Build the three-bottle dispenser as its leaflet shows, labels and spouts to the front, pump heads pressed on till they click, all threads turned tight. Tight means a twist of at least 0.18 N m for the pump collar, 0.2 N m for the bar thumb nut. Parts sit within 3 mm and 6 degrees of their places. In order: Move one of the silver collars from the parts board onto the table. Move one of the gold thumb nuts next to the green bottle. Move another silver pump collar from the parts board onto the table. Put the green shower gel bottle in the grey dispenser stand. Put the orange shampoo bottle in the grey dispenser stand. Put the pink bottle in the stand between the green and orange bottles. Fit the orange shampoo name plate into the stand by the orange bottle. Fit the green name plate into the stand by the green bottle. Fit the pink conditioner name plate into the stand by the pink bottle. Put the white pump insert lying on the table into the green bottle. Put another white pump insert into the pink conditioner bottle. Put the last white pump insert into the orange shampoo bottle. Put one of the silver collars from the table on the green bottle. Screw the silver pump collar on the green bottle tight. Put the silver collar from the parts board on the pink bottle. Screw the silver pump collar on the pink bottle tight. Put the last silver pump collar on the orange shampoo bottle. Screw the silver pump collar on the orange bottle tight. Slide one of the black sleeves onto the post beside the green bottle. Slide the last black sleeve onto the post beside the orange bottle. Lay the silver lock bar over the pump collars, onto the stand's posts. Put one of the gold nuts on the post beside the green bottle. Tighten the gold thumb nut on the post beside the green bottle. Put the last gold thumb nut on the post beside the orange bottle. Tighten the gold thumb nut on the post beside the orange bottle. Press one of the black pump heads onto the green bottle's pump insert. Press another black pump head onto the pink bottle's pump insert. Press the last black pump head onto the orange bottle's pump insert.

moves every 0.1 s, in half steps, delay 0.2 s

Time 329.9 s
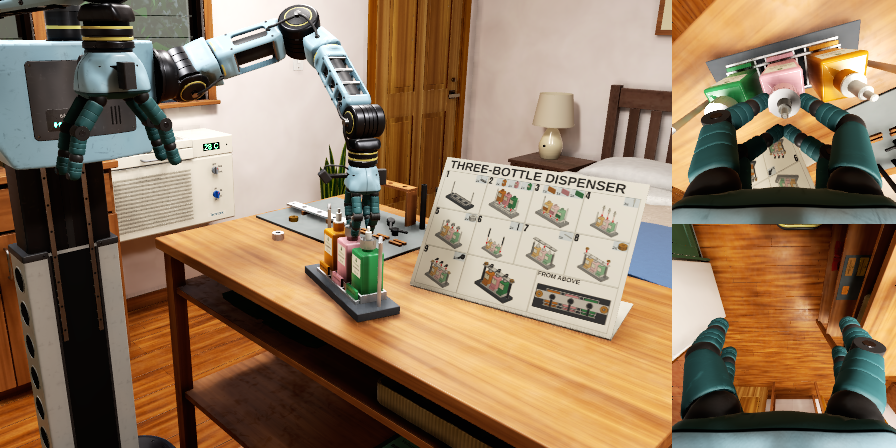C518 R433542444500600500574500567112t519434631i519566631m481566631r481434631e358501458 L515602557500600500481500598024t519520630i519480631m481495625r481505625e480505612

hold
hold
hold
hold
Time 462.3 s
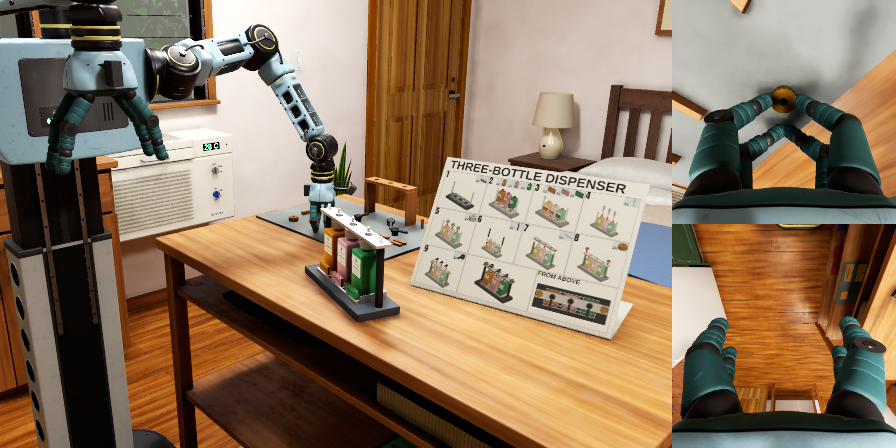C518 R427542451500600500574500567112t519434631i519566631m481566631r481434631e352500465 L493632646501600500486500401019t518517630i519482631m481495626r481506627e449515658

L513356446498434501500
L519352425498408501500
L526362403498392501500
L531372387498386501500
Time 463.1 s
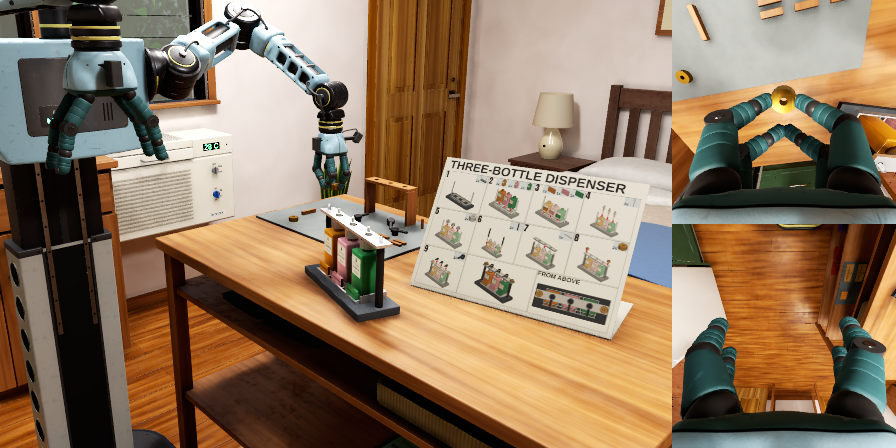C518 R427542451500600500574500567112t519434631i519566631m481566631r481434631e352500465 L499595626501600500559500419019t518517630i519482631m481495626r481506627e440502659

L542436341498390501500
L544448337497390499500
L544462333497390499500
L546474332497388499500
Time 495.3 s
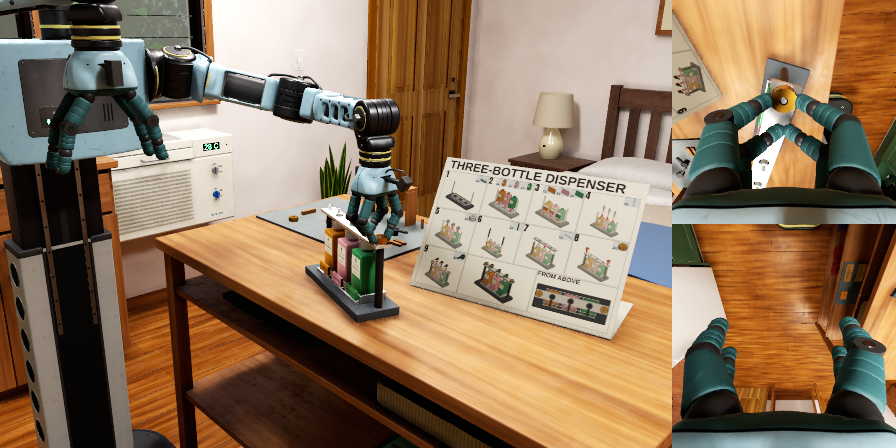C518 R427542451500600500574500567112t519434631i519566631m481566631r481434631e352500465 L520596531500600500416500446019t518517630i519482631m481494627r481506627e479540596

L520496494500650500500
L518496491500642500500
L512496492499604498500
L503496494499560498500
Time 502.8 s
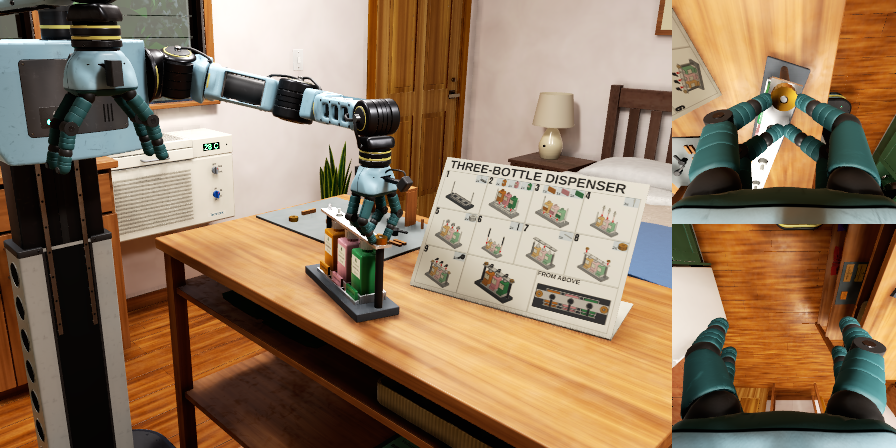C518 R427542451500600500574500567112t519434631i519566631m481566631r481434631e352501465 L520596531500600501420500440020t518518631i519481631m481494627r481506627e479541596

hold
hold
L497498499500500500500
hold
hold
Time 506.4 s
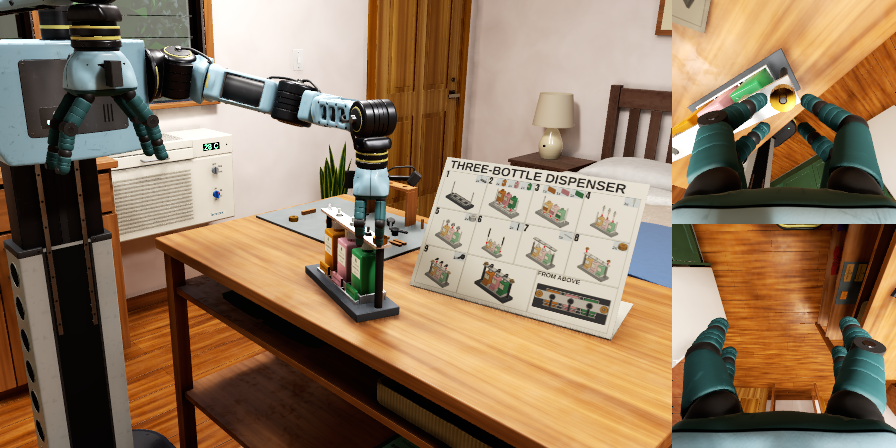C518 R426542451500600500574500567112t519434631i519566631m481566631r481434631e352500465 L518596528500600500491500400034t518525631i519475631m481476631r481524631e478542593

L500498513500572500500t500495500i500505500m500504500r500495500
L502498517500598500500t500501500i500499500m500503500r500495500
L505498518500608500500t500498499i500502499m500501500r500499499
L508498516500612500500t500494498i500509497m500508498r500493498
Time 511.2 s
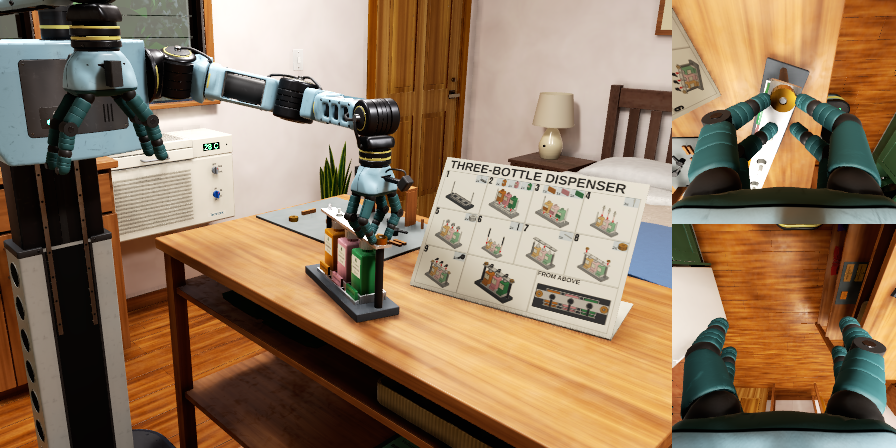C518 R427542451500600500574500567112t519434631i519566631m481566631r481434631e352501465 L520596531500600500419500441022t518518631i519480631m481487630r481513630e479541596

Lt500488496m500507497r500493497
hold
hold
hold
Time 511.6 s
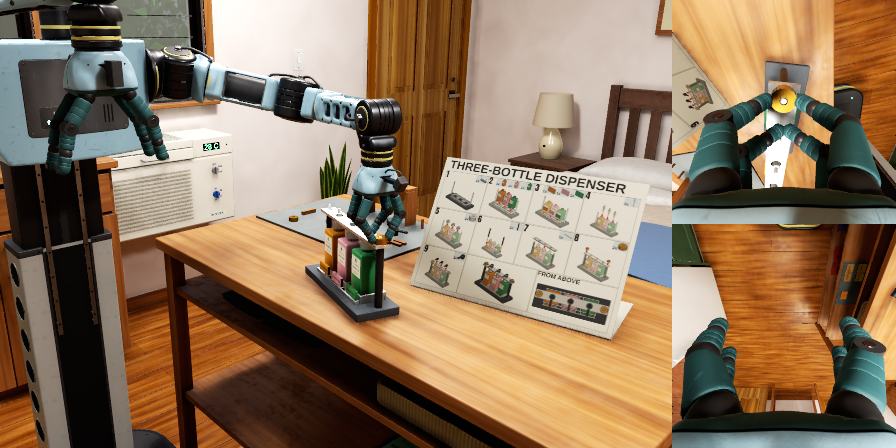C518 R427542451500600500574500567112t519434631i519566631m481566631r481434631e352500465 L520596531500600500413500451020t518517630i519481631m481494627r481506627e479540597

hold
hold
L495496503
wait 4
L496496500t500481492i500531485m500517491r500483491
Lt500472485i500543472m500528479r500471479
L496496500502502499500t500471484i500544470m500530478r500470478
L496496500502504499500t500471484i500544469m500530477r500470477
L498496501500520500500
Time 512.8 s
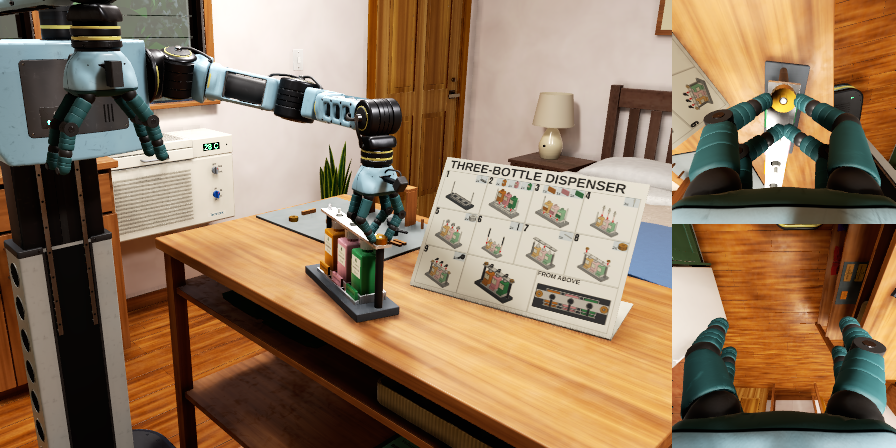C518 R427542451500600500574500567112t519434631i519566631m481566631r481434631e352500465 L520596531500600500413500451019t518517630i519482631m481495627r481505627e479540597

L500496504500534500500
L500496504500534500500
hold
hold
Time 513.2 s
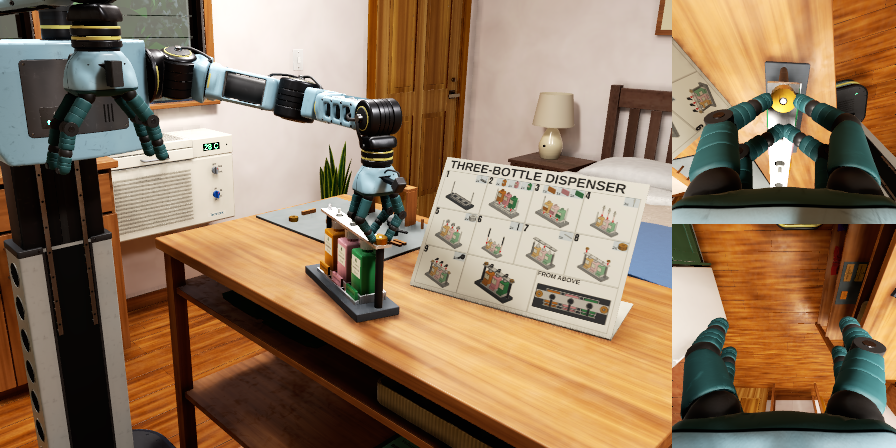C518 R427542451500600500574500567112t519434631i519566631m481566631r481434631e352500465 L521596532500600500409500459018t518516630i519482631m481495627r481505627e479540597

hold
hold
hold
L498496501498522501500
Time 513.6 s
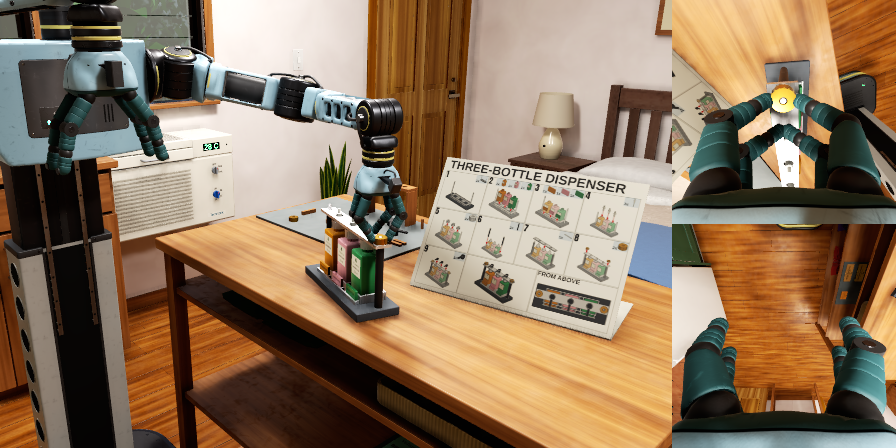C518 R427542451500600500574500567112t519434631i519566631m481566631r481434631e352500465 L521596532500600501405500468018t519516630i519482631m481495627r481505627e479540596

L501496502498538501500
L501496502497538499500
hold
hold
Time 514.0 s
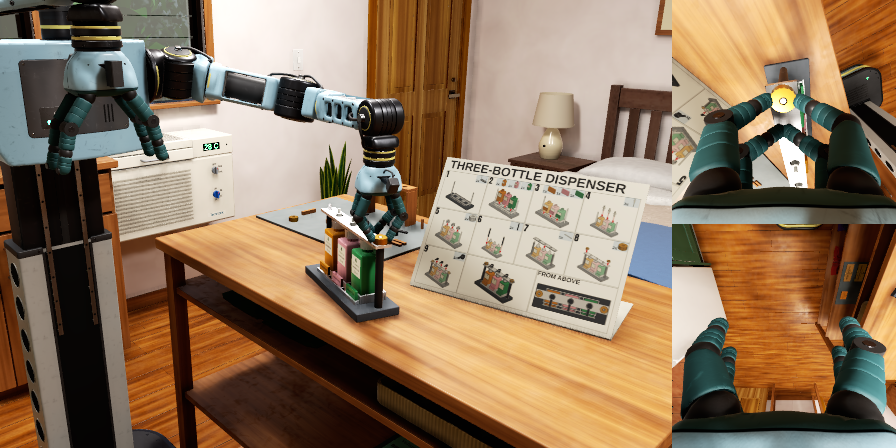C518 R427542451500600500574500567112t519434631i519566631m481566631r481434631e352500465 L522596532500600500402500479018t519516630i519482631m481495627r481505627e479540596

L496496500500504500500
hold
hold
hold
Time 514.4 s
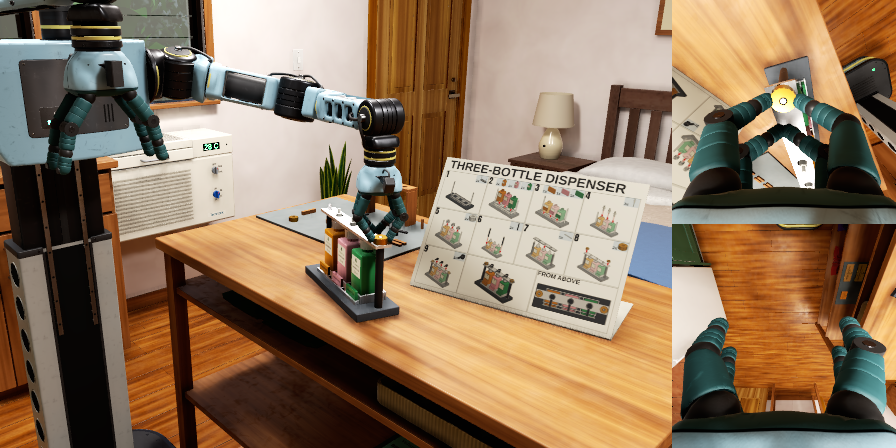C518 R427542451500600500574500567112t519434631i519566631m481566631r481434631e352500465 L522596532500600500401500486018t519516630i519482631m481495627r481505627e479540597

L503496501500546500500t500474486i501542472m500527480r500473480
L511496499500594500500t500477489i501537478m500523485r500477485
L516496496500630500500t500480491i501534481m500519488r500481488
L516494492499638498500t500482492i501531484m500517490r500483490
L510494493499604498500t500483494i501529486m500515492r500485492
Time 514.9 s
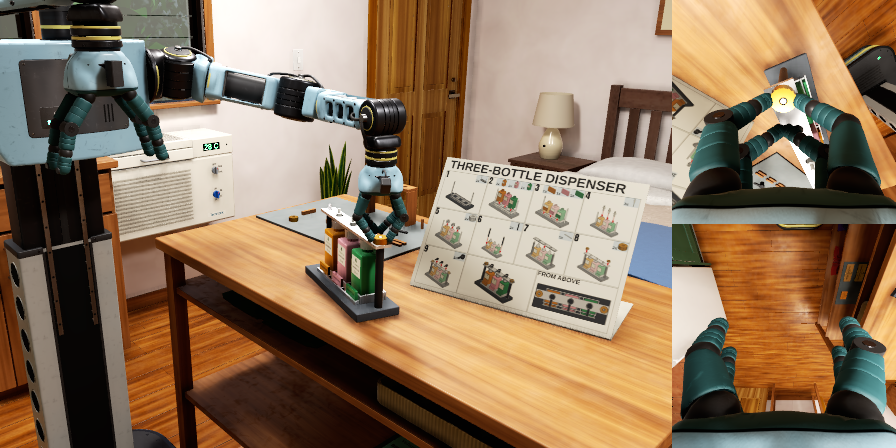C518 R427542451500600500574500567112t519434631i519566631m481566631r481434631e352500465 L523596532500600500400500505018t519516630i519482631m481495627r481505627e479540596

L503496494499562498500t500484494i501528487m500514493r500487493
Lt499485494i501526487m500513493
Lt499485494i501526488m500512493r500488493
L496496500i501525489m500512494r500489494
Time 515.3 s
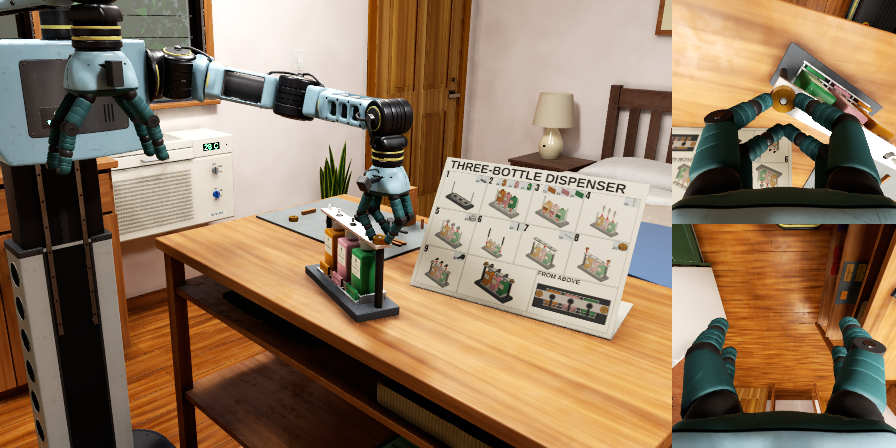C518 R427542451500600500574500567112t519434631i519566631m481566631r481434631e352500465 L525596531500600500421500561019t519517631i519482631m481495627r481505627e479539593

Li501524489m500511494
Lt500489496i501519493m500508496r500492496
Lt500496499i500507498m500503499r500497499
Lt500501500i500499500m500499500r500501500
Lt500503500i500497500m500497500r500503500
Lt500505500i500495500m500495500r500505500
Lt500508500i500493500m500487502r500513502
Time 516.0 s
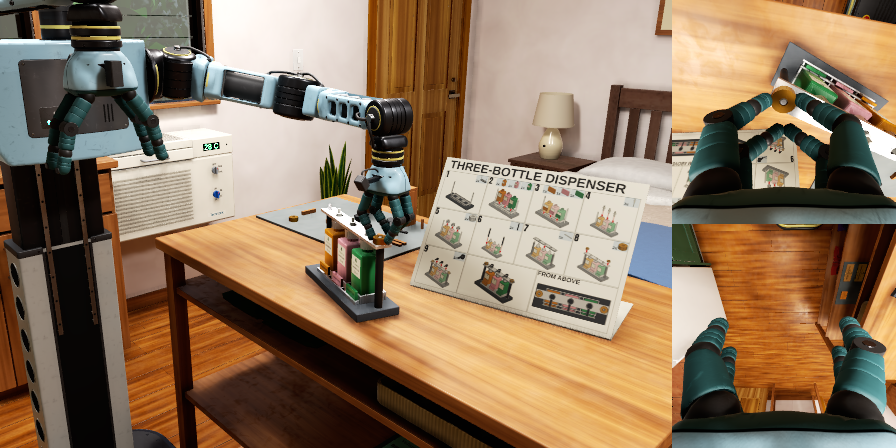C518 R427542451500600500574500567112t519434631i519566631m481566631r481434631e352500465 L525596531500600499423501564022t519519631i519480631m481493628r481507628e479539593

Lt500504500i500496500m500486503r500514503
Li500499499r500512502
Lm500493501
Li500501500m500496501r500504501
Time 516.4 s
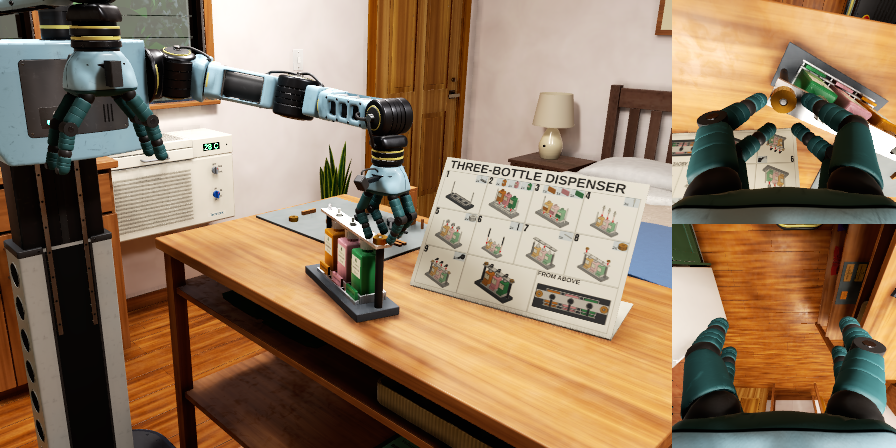C518 R426542451500600500574500567112t519434631i519566631m481566631r481434631e352500465 L525596531500600499424501564034t519525631i519475632m481481630r481519630e479539593

L496494502
L496480502
L496466502501492502500m500499500
L491468505501454502500
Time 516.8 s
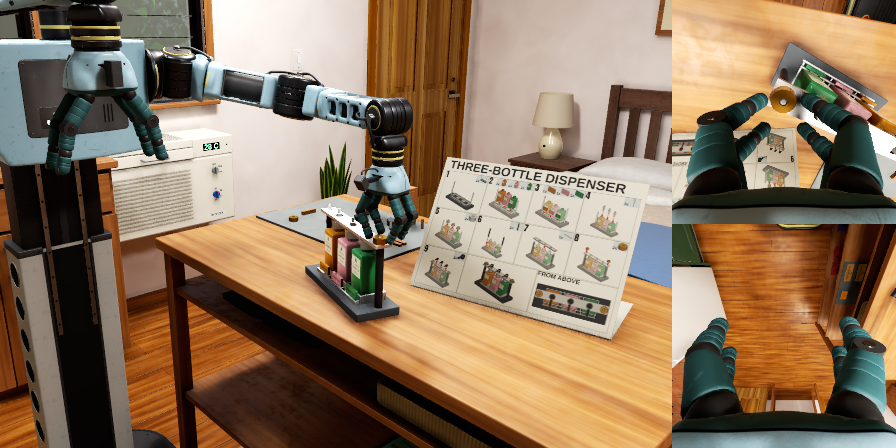C518 R427542451500600500574500567112t519434631i519566631m481566631r481434631e352500465 L525595531500600499424501564033t519525631i519476631m481476631r481524631e479539593

L483478507501412502500
L477490507500378500500
L474496507500362500500
L474498502500356500500
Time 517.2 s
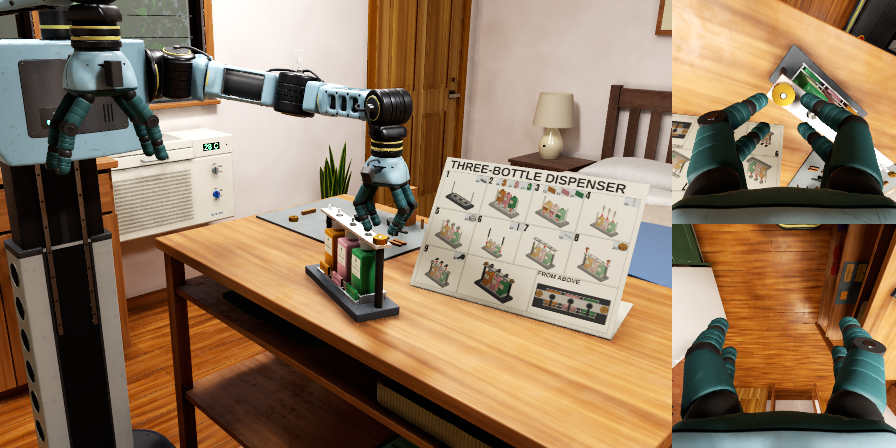C518 R427542451500600500574500567112t519434631i519566631m481566631r481434631e352500465 L524591531500600500409500541033t519525631i519476631m481476631r481524631e479537594

L474498498500352500500
L476498492500352500500
L478498489500352500500
L481498485500352500500
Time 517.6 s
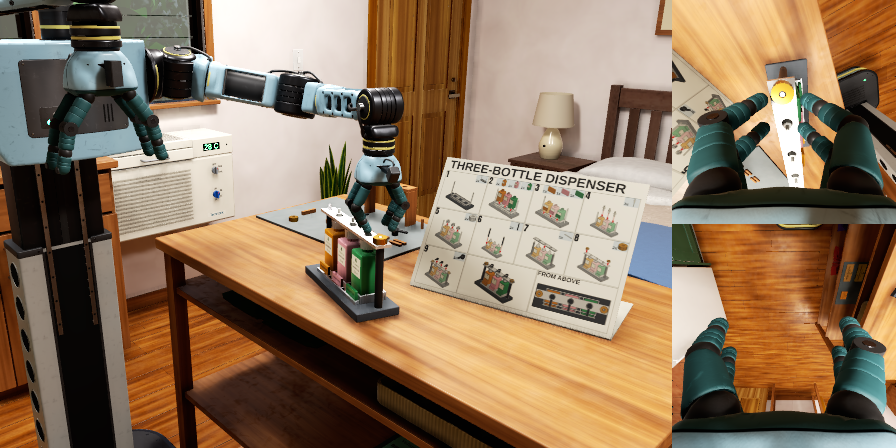C518 R427542451500600500574500567112t519434631i519566631m481566631r481434631e352500465 L521591531500600500407500464033t519525631i519476631m481476631r481524631e479538596

L484498481500352500500
L487498480500352500500
L491500478500354500500
L497510477500354500500
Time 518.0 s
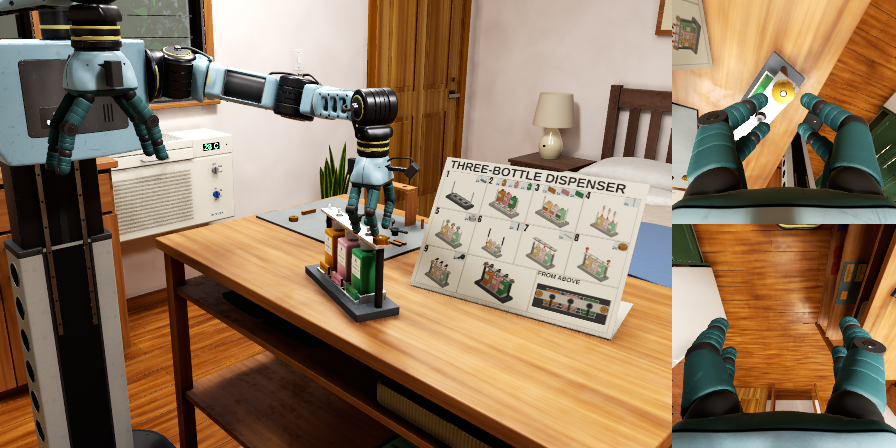C518 R427542451500600500574500567112t519434631i519566631m481566631r481434631e352501465 L518591529500600500462500407033t519525631i519476631m481476631r481524631e479539596

L502518478500352500500
L505520479500352500500
L510516484500352500500
L513510486500354500500
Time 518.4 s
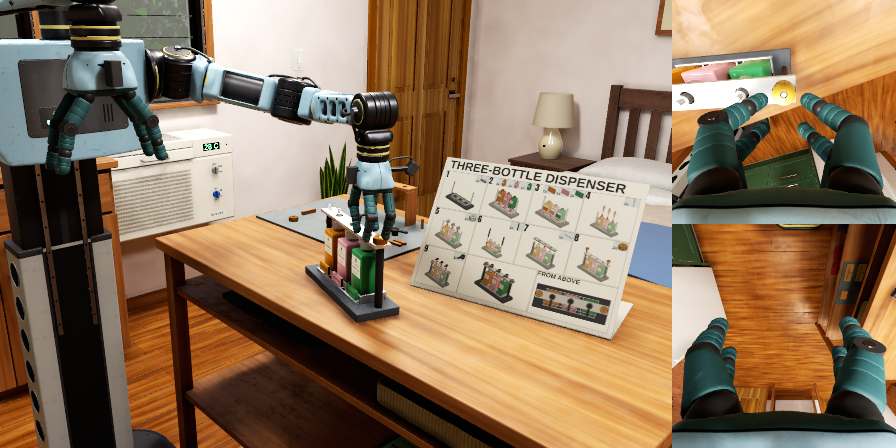C518 R426542451500600500574500567112t519434631i519566631m481566631r481434631e352500465 L518593525500600500541500409033t519525631i519476631m481476631r481524631e478541591

L517504489500354500500
L519500493502354499500
L519498497502352499500
L520502503501352497500
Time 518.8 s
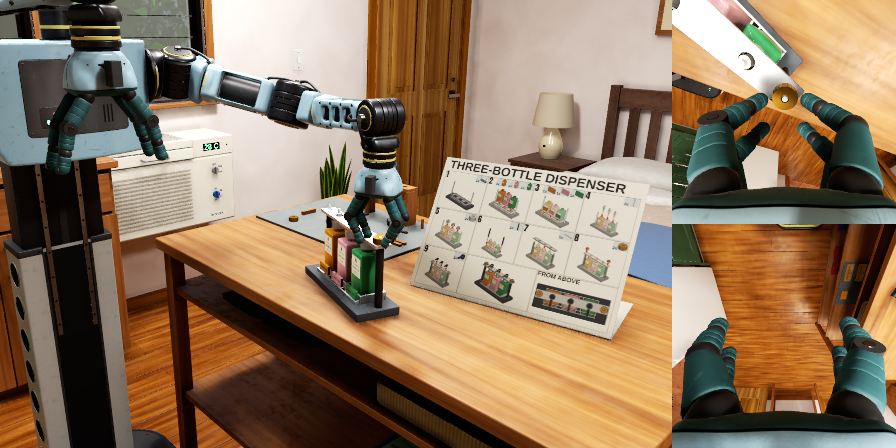C518 R427542451500600500574500567112t519434631i519566631m481566631r481434631e352500465 L521595523499600500594501467033t519525631i519476631m481476631r481524631e477542587

L517504507499360498500
L511504508499398498500
L504502507500442500500
hold
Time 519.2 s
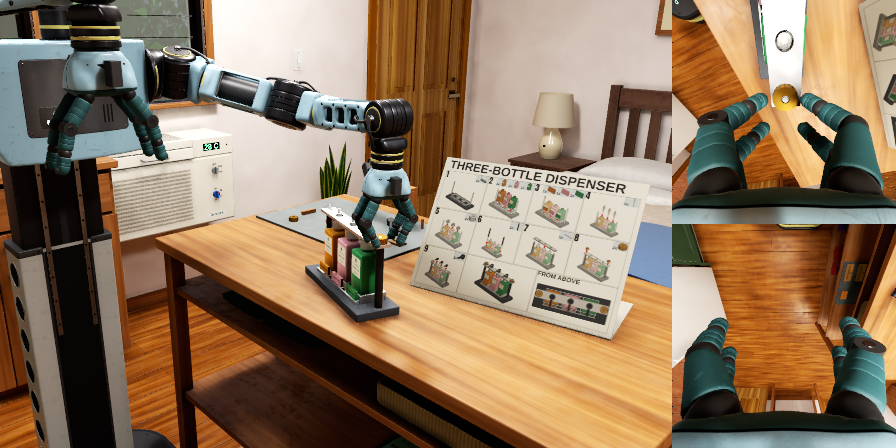C518 R426542451500600500574500567112t519434631i519566631m481566631r481434631e352500465 L525595523500600500590500544033t519525631i519476631m481476631r481524631e476542583

L496498502
hold
hold
L497498499500502500500t499494500i500506500m500506500r500495500
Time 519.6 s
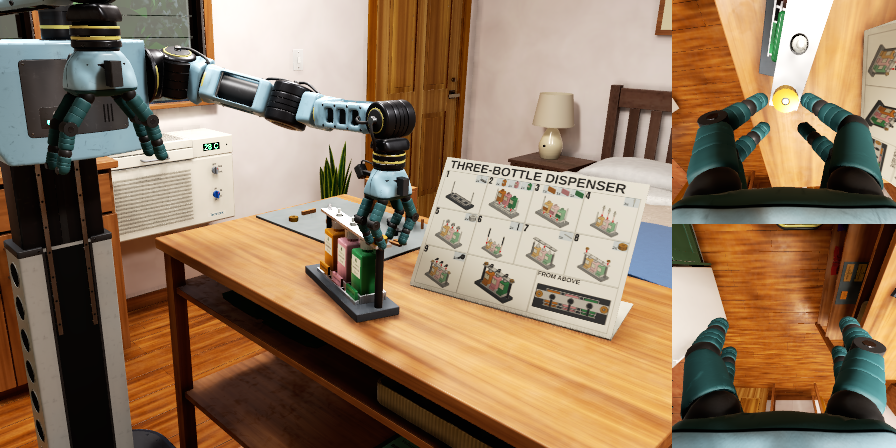C518 R426542451500600500574500567112t519434631i519566631m481566631r481434631e352500465 L525596523500600500581500559033t519525631i519476631m481476631r481524631e476542583

L496498497499512498500t499490500m500510500
L491498496499548498500t500495500m500505500r500495500
L483498493499590498500t500502500i500506500m500505500r500495500
L477498494500622500500i500501499m500503500r500495500
L474498498502636499500t500496499i500504499m500503499r500497499
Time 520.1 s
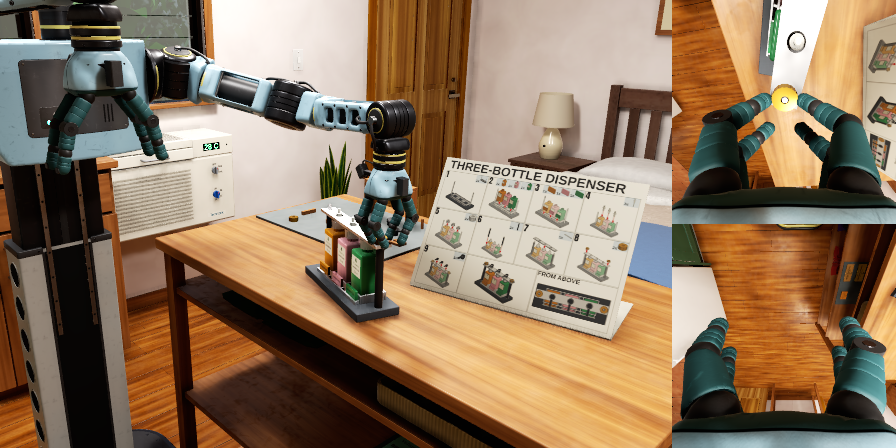C518 R427542451500600500574500567112t519434631i519566631m481566631r481434631e352500465 L525595523500600500585500553024t518520632i519480631m481483631r481520631e476542583

L475498504502640499500t500489497i500512495m500510496r500491496
L475498508500642500500t500485495i500519492m500516493r500484493
L475500513500644500500t500485494i500522490m500517492r500483492
L478498518500644500500r500489495e504506525
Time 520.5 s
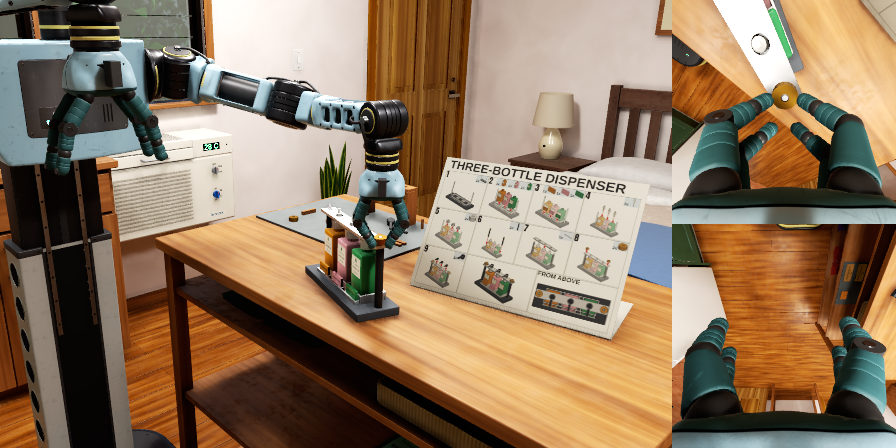C518 R426542451500600500574500567112t519434631i519566631m481566631r481434631e352500465 L522595522500600500599500486022t519520631i519482631m481486630r481515630e476542585

L483498524500644500500t500488496i500520491m500508496
L490498528500642500500t500488496i500520491m500509496r500491496
L494500528501642502500t500492498i500512496m500510496r500490496
L499502525500644500500t500495499i500509497
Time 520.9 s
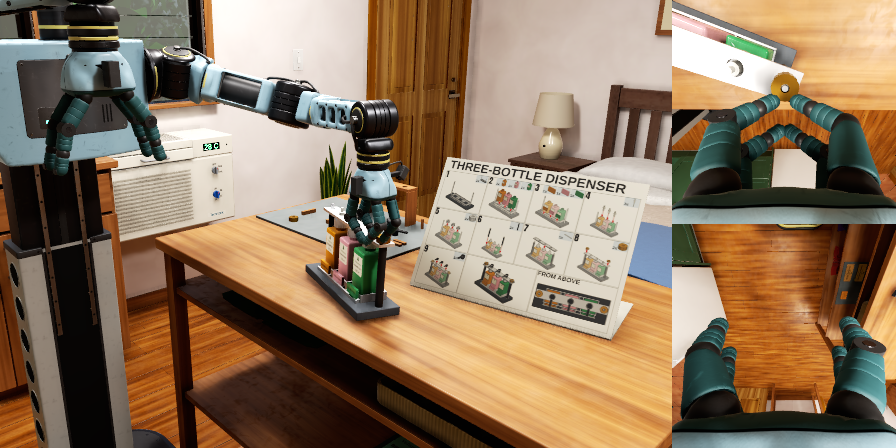C518 R426542451500600500574500567112t519434631i519566631m481566631r481434631e352500465 L518595523501600500559499420004t519512628i519491628m481495627r481507627e477542590

L503502523500644500500t500496499i500507498m500509497r500491497
L509502522500644500500t500507504i500488506m500491504r500508504
L515502519500640500500i500486506
L514502513500602500500i500485506
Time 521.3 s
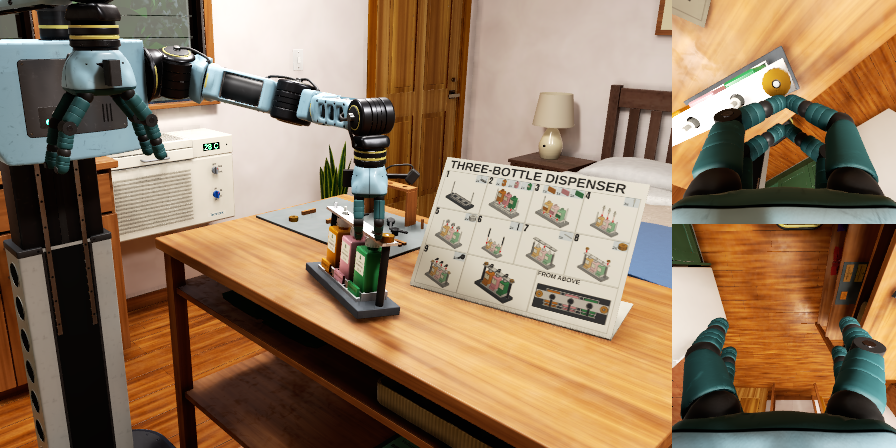C518 R426542451500600500574500567112t519434631i519566631m481566631r481434631e352501465 L517595528500600500485500401000t519507628i519495626m481495627r481506628e478542594

L509504509500560500500i500486505
Li500488504
Li500489503
Li500489503
